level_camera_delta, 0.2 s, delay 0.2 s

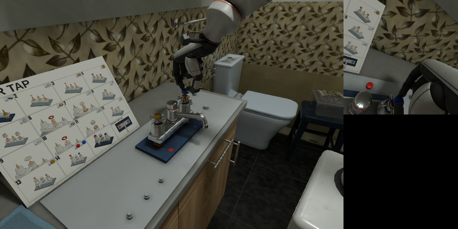R 44 296 657, -2 100 1, -52 -1 86, 9, tips 25 44 155, 25 84 157, 9 64 89, -15 61 79, -31 60 72. Base. Camera 453, -1 52 86, 100 2 0

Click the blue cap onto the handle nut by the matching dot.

R498510499500500500491t501509497i501492496m500500500r500500500l501500500 B500500500
